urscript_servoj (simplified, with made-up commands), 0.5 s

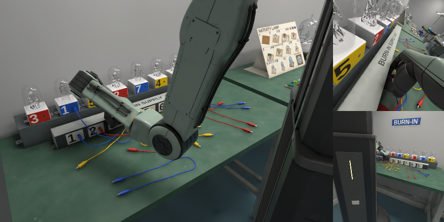R joints 12 9 96 -39 -108 103, 487 -226 26, 13 -9 -99, -56 -83 0, 0, tips 22 44 129, 25 68 132, 8 54 76, -14 52 67. Torso joints 680. Base. Camera 9 427 554, 34 -79 -51, -92 -39 0
servoj([0.2138, 0.1573, 1.6722, -0.6890, -1.8810, 1.7968])
rq_move(255)
set_thumb([0.022, 0.044, 0.129])
set_index([0.025, 0.068, 0.132])
set_middle([0.008, 0.054, 0.076])
set_ring([-0.014, 0.052, 0.067])
set_torso([0.680])
set_base([0.000, 0.000, 0.0000])

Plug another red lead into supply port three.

servoj([0.2145, 0.1579, 1.6716, -0.6890, -1.8786, 1.7967])
set_thumb([0.024, 0.054, 0.123])
set_index([0.027, 0.058, 0.123])
set_middle([0.008, 0.053, 0.082])
set_ring([-0.014, 0.051, 0.072])
